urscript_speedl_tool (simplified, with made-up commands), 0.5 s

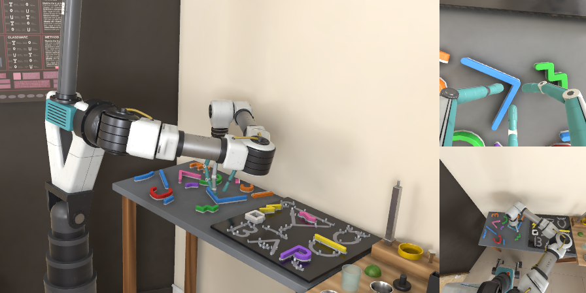R 29 785 1814, 1 100 -1, -96 1 -29, 37, tips 0 -25 200, 21 12 200, -22 12 199. Base. Camera 833, 2 32 95, 100 -5 0

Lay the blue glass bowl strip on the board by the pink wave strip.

speedl(in_tool([-0.013, 0.005, 0.016, -0.01, 0.00, -0.04]), a=5)
rq_move(201)
set_thumb([0.000, 0.000, 0.000])
set_index([0.000, 0.000, 0.000])
set_middle([0.000, 0.000, 0.000])
set_base([0.000, 0.000, 0.000])
